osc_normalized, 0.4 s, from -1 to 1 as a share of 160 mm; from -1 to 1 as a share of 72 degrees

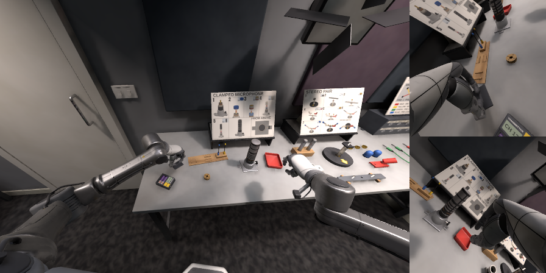R 563 -329 182, 48 -8 -88, 86 23 45, 7, tips 16 34 135, 17 66 135, 6 47 81, -11 44 72. L 610 213 79, -5 5 -100, -78 63 7, 10, tips 16 -28 122, 19 -61 123, 7 -48 70, -11 -46 62. Base. Camera 139 8 707, 75 8 -66, 11 -99 0

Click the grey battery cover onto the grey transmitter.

[0.000, 0.002, 0.001, 0.000, 0.000, 0.000, 0.86, 0.000, 0.000, 0.000, 0.000, 0.000, 0.000, 0.000, 0.000, 0.000, 0.000, 0.000, 0.000, -0.313, 0.325, -0.059, -0.020, -0.040, 0.197, 1.00, 0.000, 0.000, 0.000, 0.000, 0.000, 0.000, 0.000, 0.000, 0.000, 0.000, 0.000, 0.000, 0.000, 0.000, 0.000]
